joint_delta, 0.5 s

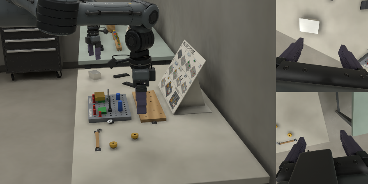R joints 75 67 -86 114 -83 -9 136, 401 -355 307, 0 0 -100, 0 -100 0, 94. L joints 41 89 -97 62 -37 23 -80, 183 770 158, 0 -1 -100, 43 -90 0, 94. Torso joints 676. Base. Camera 349 -1533 793, 3 93 -35, 100 -4 -2

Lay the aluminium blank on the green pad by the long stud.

L489436496306474608455501 B500500500
